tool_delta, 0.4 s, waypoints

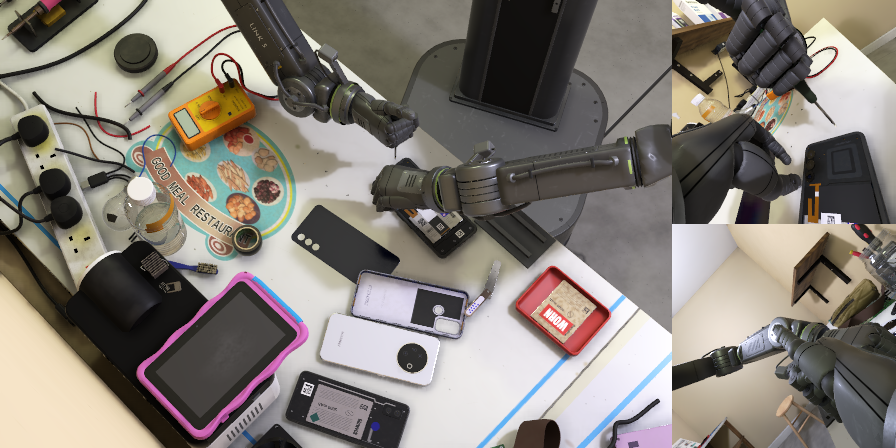R 100 1232 698, 98 -12 16, 14 -15 -98, 0, tips 59 78 67, 19 36 49, 5 34 43, -10 33 39, -23 30 41. L 43 1342 611, -19 98 7, 92 21 -33, 6, tips 12 -26 105, 13 -52 105, 5 -37 62, -8 -34 56, -18 -33 50. Base. Camera 1380, -3 92 39, 100 3 0

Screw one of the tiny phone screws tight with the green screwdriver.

R490492517522503503500t495503500i499501498m500502501r500501500l500501499 L501501500500500500501t500500499i500499500m500500501r500500501l500500500 B500500500
